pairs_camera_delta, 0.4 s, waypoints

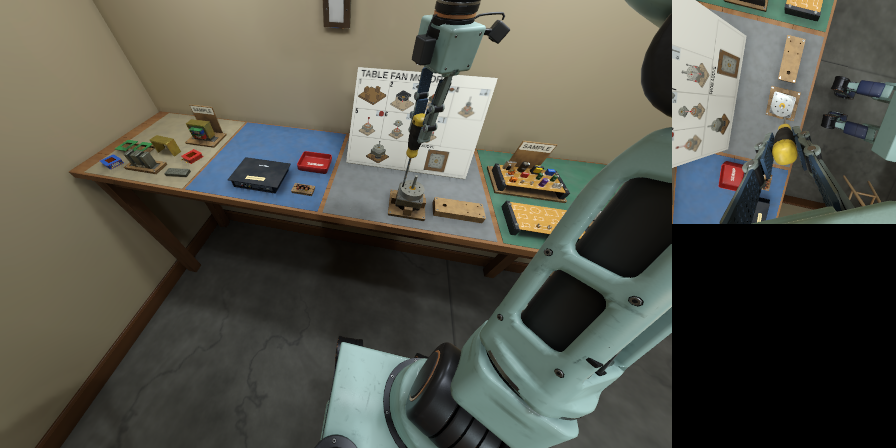R 188 -214 509, 1 61 79, 27 76 -59, 31. Base. Camera 522, 0 -63 -78

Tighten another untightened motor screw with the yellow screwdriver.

position x=+7 y=-22 z=+17 rotation rx=-0.2 ry=-10.7 rz=-13.2 grip=-31 | base forward=+0 left=+0 turn_left=+0.0
